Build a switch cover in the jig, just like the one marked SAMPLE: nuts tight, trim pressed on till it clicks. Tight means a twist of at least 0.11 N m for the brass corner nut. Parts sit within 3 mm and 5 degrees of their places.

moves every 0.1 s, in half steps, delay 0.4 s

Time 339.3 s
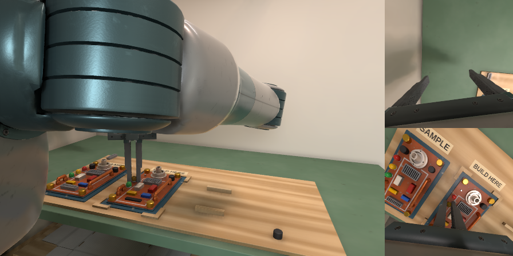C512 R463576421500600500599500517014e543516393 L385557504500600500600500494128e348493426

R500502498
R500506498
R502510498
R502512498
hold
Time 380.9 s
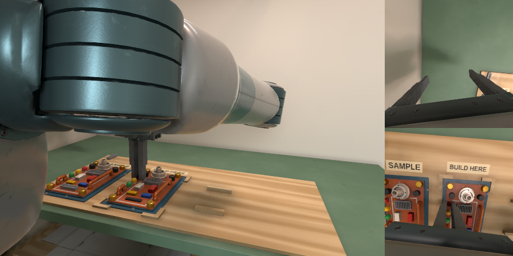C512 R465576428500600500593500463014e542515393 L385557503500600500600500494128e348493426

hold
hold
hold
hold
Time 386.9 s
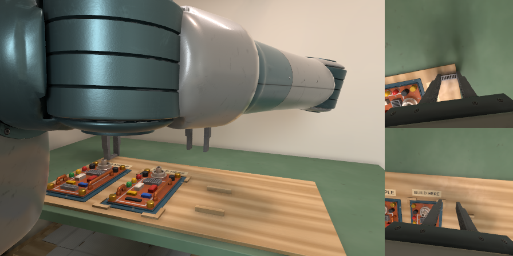C512 R509557442500600500593500463045e564502378 L428579484500600500534500594048e364505428

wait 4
L498478498500504498500
L500452496500510498500
L507422482500524500500
L516410459500538500500
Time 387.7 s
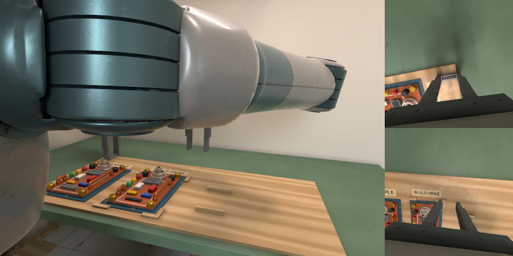C512 R509557442500600500593500463045e564502378 L428580484500600500534500594048e364505428

L530428426500550500500
L540458399500554500500
Re496502504 L549484383498556500500e494488500
L551496377498556500500
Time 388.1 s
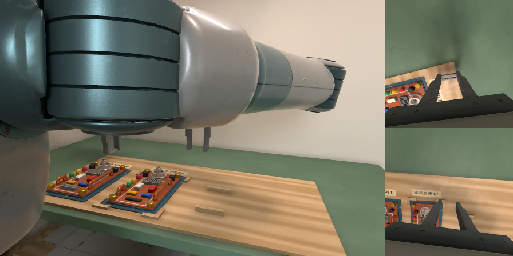C512 R509557442500600500593500463045e564502378 L429572482500600500542500591048e362502428

L553500375498556500500
L553500373498556500500
L555498373498556500500
L555498373498556500500
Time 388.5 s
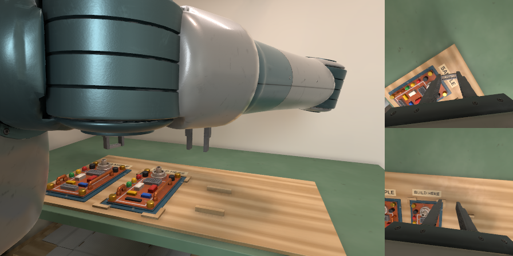C512 R509557442500600500593500463045e564502378 L437564464500600501571499570048e359496428

L555500373498556500500
L553500373498556500500
L553500373498556500500
L553498375498556500500
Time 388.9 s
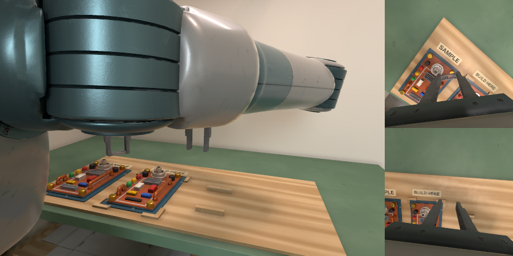C512 R509557442500600500593500463045e564502378 L447564443500600501590499543048e363496428

L553498375498556500500
L553500375498554500500
L551508377498554500500
L547520387500552500500
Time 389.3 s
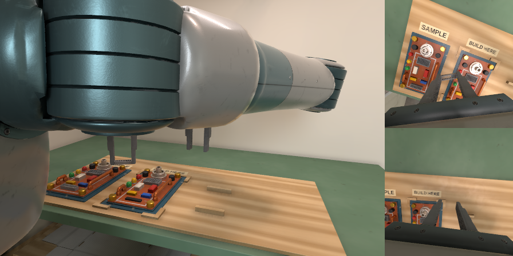C512 R509557442500600500593500463045e564502378 L456564422500600501599500511048e371496428

L533540418500540500500
L519554453500524498500
L505548480498512498500
L500532492
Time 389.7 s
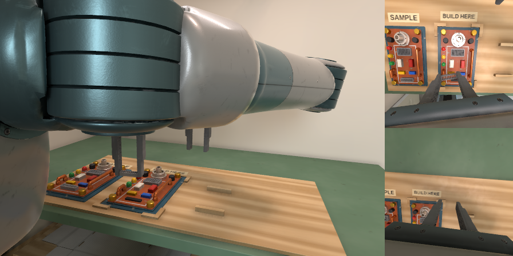C512 R509557442500600500593500463045e564502378 L465566401500600500598500479048e385497427

L498516498
hold
hold
hold
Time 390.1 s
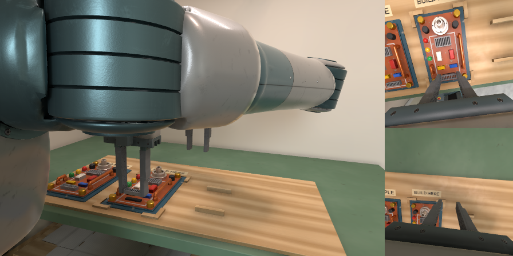C512 R509557442500600500593500463045e564502378 L468574395500600500595500468048e389503426

hold
hold
hold
hold
L498500498502498500500
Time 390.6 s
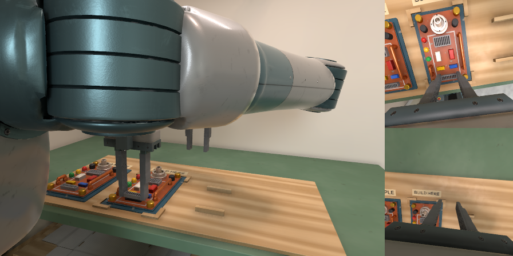C512 R509557442500600500593500463045e564502378 L468575396500600500595500468048e389503426

L496502498502496500500
L496504498
L496506498500498500500
L498506498
L498506498
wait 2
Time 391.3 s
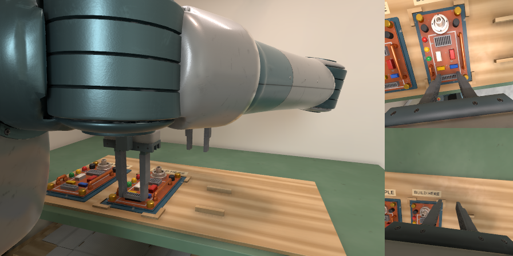C512 R509557442500600500593500463045e564502378 L468575395500600500595500469048e389504426

hold
L498504498
L498508498
L498510498
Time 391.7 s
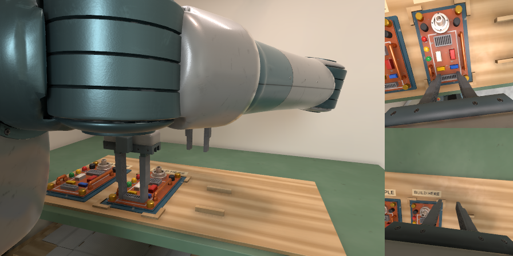C512 R509557442500600500593500463045e564502378 L468577396500600500595500470048e389504426

L498512498
hold
hold
hold
L498502498
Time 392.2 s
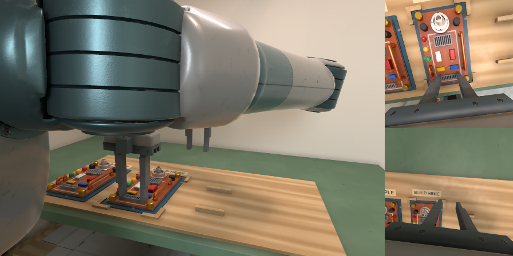C512 R509557442500600500593500463045e564502378 L468577396501600500595499470048e389505426

L498494498
hold
L498492498
hold
hold
